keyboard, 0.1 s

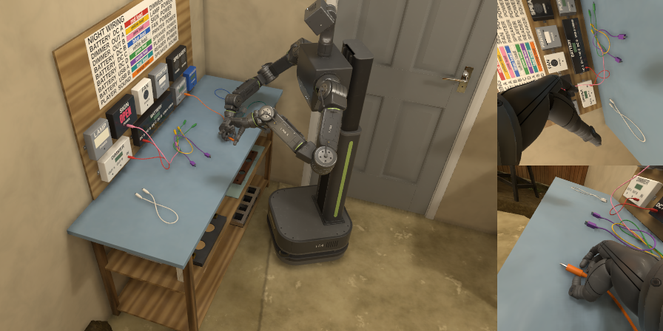R -55 1361 1847, 28 92 -26, -70 2 -71, 10, tips 14 23 91, 14 56 92, 6 36 63, -8 34 55, -18 33 50. L -58 1110 1520, -62 57 -53, 65 0 -76, 61, tips 13 11 103, 13 -89 104, 5 -37 62, -9 -33 56, -18 -33 51. Base. Camera 2120, 2 64 77, 100 -3 0

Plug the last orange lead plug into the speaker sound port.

R> x4 thumb 1 5 0 index 1 -5 0
